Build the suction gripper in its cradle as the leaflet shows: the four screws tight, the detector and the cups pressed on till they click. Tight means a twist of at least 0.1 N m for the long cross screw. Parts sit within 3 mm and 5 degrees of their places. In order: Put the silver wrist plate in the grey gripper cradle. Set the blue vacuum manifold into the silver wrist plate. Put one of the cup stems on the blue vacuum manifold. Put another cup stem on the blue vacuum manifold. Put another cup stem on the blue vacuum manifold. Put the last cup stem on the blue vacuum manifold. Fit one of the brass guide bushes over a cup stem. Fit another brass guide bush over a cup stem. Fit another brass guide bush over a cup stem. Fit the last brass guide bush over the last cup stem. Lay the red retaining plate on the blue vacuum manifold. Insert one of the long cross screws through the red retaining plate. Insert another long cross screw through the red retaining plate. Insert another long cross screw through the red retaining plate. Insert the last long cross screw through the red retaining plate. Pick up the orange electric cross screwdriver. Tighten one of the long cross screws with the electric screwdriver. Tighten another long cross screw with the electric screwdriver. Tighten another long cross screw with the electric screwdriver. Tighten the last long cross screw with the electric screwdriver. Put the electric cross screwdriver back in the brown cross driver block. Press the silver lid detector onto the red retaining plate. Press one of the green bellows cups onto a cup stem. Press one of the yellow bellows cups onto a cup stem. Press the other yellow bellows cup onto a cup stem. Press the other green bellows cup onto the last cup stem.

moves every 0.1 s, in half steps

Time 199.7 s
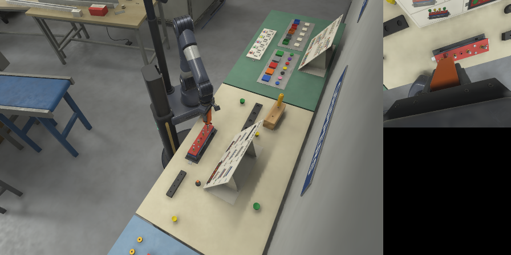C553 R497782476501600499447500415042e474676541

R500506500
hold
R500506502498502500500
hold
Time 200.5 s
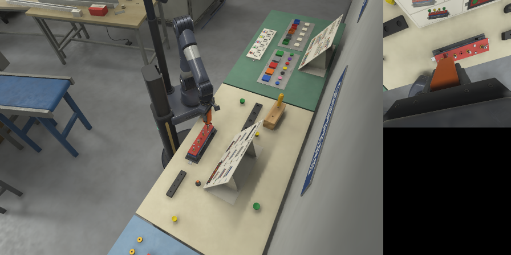C553 R497783476501600499447499415042e474676541

hold
R500506500500502500500
hold
hold
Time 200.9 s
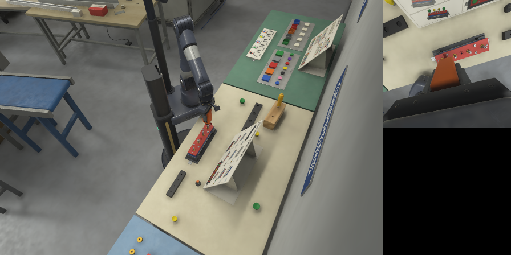C553 R497783476501600499446500416042e474676541

R500506500
hold
hold
R500506500
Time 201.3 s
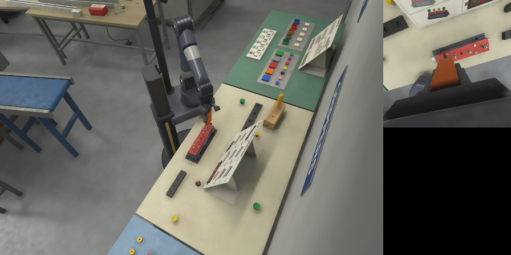C553 R497783476501600499446500416042e474676541

R500506500500502500500
hold
hold
hold
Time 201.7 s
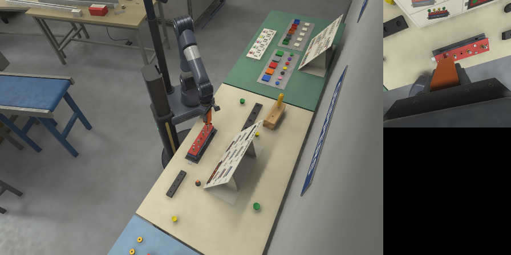C553 R497783476501600499446500416042e474676541

hold
R500498500500500500500
R500498500500502500500
hold
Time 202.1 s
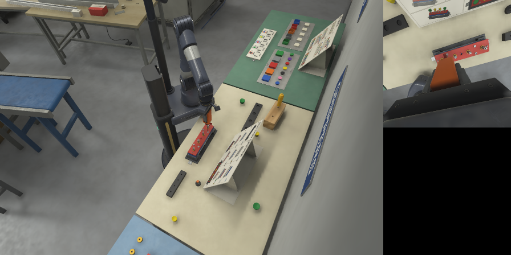C553 R497783476501600499448500415042e474676541

hold
hold
R502498500500496500500
R502496500500490500500
R500486500500492500500
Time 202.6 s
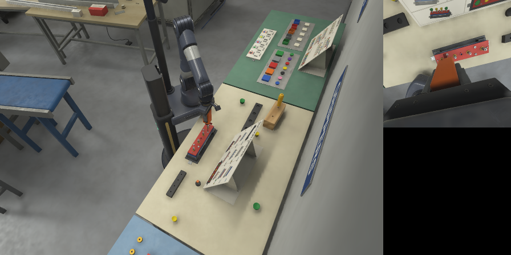C553 R497783476501600499451500413042e474676541

R498474502
R489466507500502500500
R479466512500504500500
R472480517500506500500
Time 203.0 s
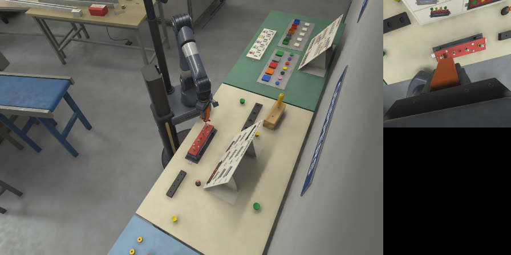C553 R495777477501600499450500413042e472676547

R468498520500506500500
R479512514
R493518505500502502500
R500514500
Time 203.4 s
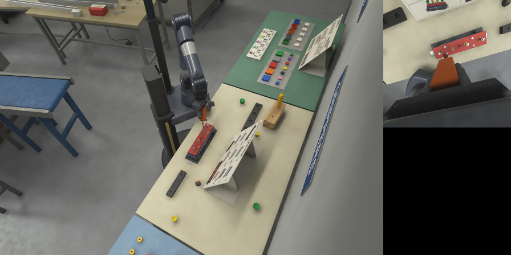C553 R490779480501600499448500415042e472676550

R502506498
hold
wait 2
R502500500
R502506500
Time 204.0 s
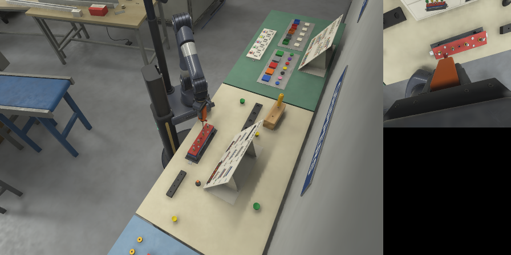C553 R490780480501600499447500415042e472676549

R502508500
R500508500
R500506502
R500506502
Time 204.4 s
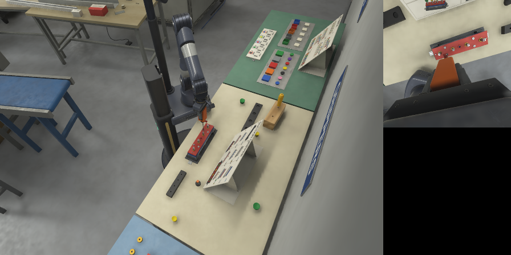C553 R490782480501600499448500415042e472676547

R500508500
hold
hold
R502506502
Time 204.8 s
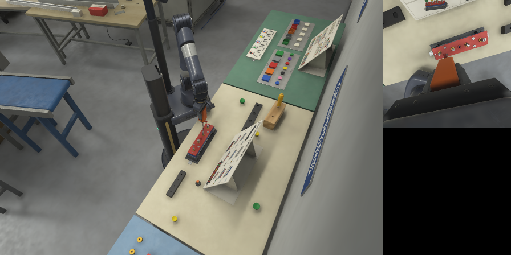C553 R490782480501600499448500415042e472676547

R502506500500502500500
hold
hold
hold
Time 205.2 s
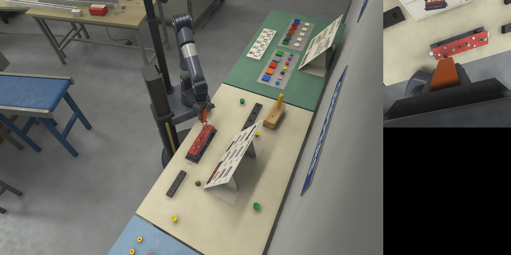C553 R490782480501600500447500415042e473676547

hold
hold
R500506502
hold
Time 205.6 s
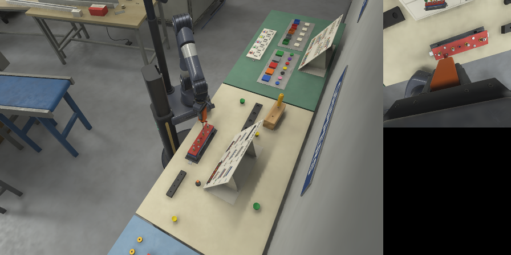C553 R490782480500600499447500415042e472676547

hold
R502506500500502500500
hold
hold
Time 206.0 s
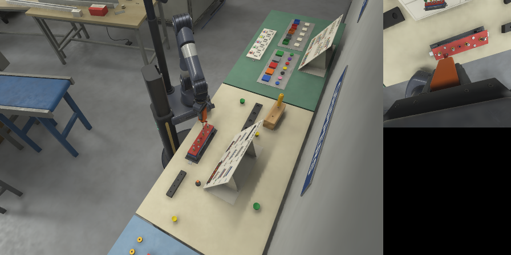C553 R490782480500600499446500416042e472676547

R500506500
hold
hold
hold
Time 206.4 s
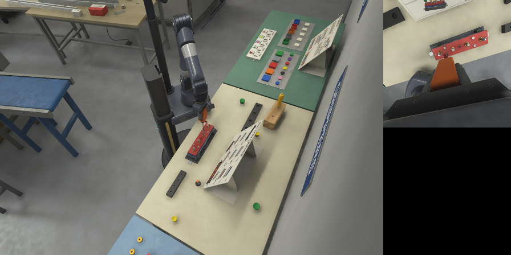C553 R490782480501600499446500416042e472676547

hold
R502506500500502500500
hold
hold
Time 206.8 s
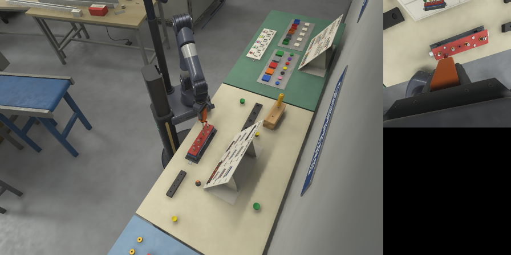C553 R490783480500600500445500416042e473676546

R500506500
hold
hold
hold
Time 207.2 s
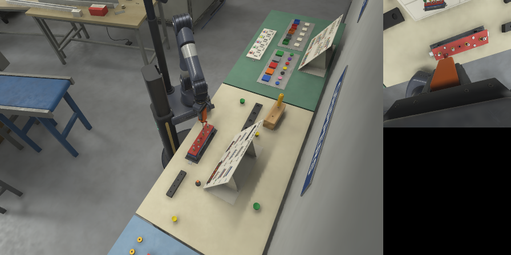C553 R490783480501600499445500416042e473676546

R500508502
hold
R502506500500502500500
R502506500
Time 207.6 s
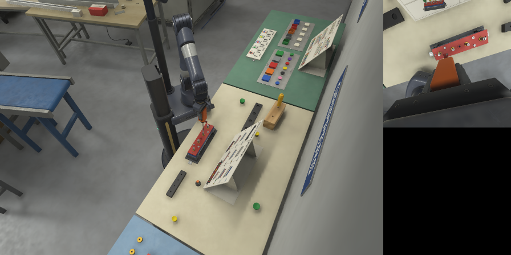C553 R490783480501600499445500416042e473676547

hold
hold
hold
R500506500
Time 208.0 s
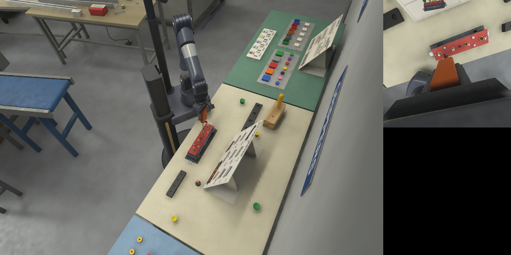C553 R490783480500600499445500417042e473676546

hold
hold
R502506502500502500500
hold
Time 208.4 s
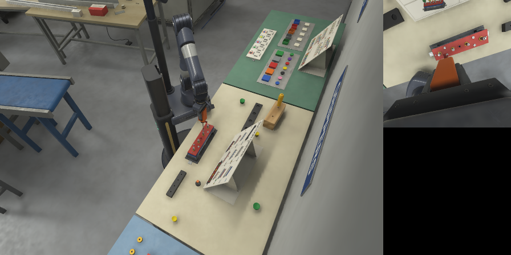C553 R490783480501600499444500417042e473676546

hold
R500506500
hold
hold
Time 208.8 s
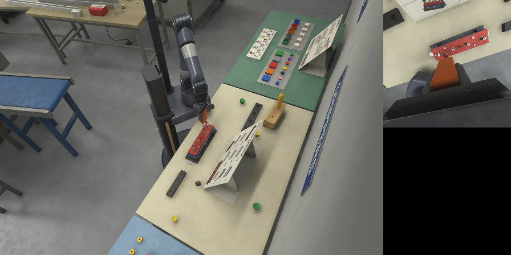C553 R490783480501600499444500417042e473676546

hold
hold
hold
R502498500500500500500
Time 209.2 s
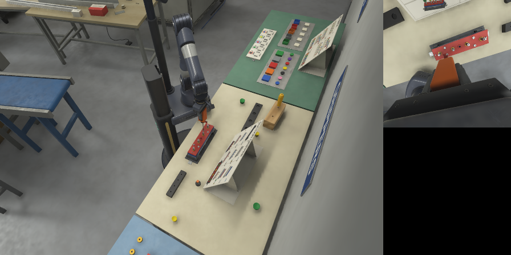C553 R490783480501600499446500416042e473676546

hold
hold
R500498500
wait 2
R500498500500496500500
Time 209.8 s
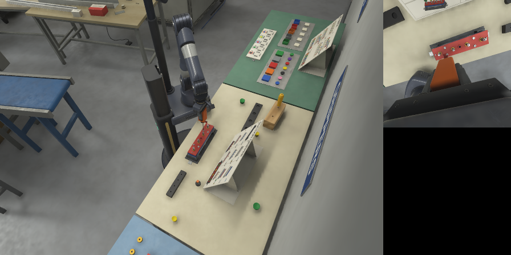C553 R490783480501600499446500416042e473676546

R500494500500490500500
R500484500
R500468496
R492452487
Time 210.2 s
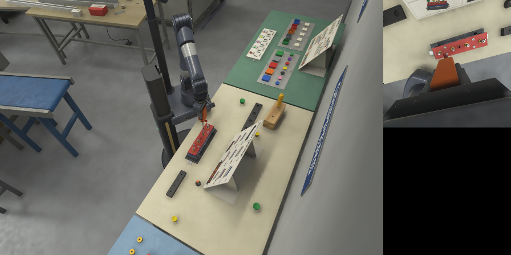C553 R490781480501600499450500413042e472676548

R482446470
R463456442500502500500
R451474419500504500500
R448498413
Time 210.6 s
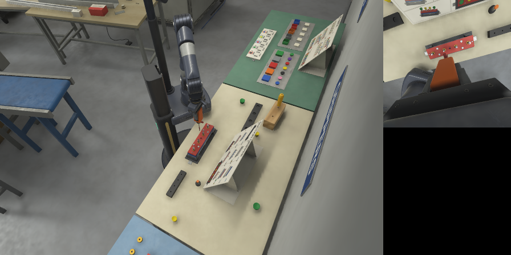C553 R483771468501600499449500414042e474676543

R451514419500502500500
R459526436500502500500
R473530457
R488530479498502502500
